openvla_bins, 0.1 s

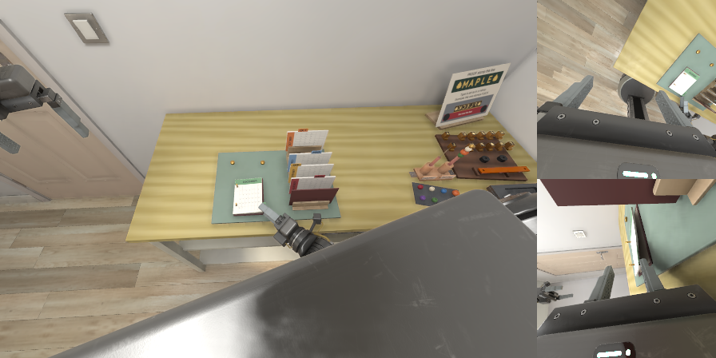R -9 100 646, -70 -49 52, 25 51 82, 46. L -424 -79 398, 0 54 84, 94 -29 19, 110. Base. Head -20 57. Camera 1455, 0 -54 -84

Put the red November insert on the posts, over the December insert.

136 125 120 134 128 117 107 128 128 128 128 128 128 255 128 128 128 128 128
